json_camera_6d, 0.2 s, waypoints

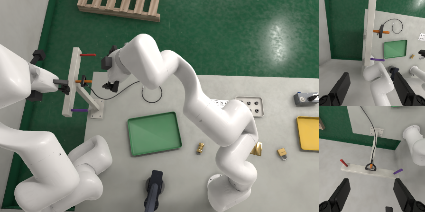R -195 -120 825, -59 17 79, 5 98 -17, 89. L -357 -49 738, 7 22 97, 100 -9 -5, 89. Camera 1239, 0 -30 -95
{"right": {"position": [-0.195, -0.120, 0.825], "rotation": [0.807, 0.061, 0.587, 0.051, 0.984, -0.173], "gripper": 0.089}, "left": {"position": [-0.357, -0.049, 0.738], "rotation": [-0.073, -0.971, 0.228, 0.995, -0.087, -0.049], "gripper": 0.089}}

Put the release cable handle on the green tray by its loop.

{"right": {"position": [-0.241, -0.129, 0.839], "rotation": [0.780, 0.160, 0.605, -0.006, 0.969, -0.249], "gripper": 0.089}, "left": {"position": [-0.357, -0.049, 0.738], "rotation": [-0.074, -0.971, 0.228, 0.995, -0.087, -0.050], "gripper": 0.089}}
